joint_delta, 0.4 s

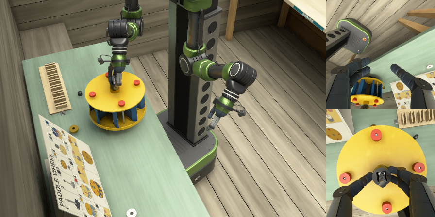R joints -45 1 126 5 -86 152, 399 59 213, 23 -11 -97, -36 -93 2, 31, tips 0 -24 144, 12 24 146, -12 26 146. L joints 79 -7 131 43 -102 155, 237 481 201, 17 -30 -94, 87 50 0, 44, tips 0 31 145, 12 -30 146, -12 -30 147. Torso joints 669. Base. Camera 978 1082 1230, -45 -54 -71, -77 64 -1

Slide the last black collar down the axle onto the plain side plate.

R500493492500515499485t500512497i500487497m500487497 L500500500500500500499t500500500i500500500m500499500 B500500500
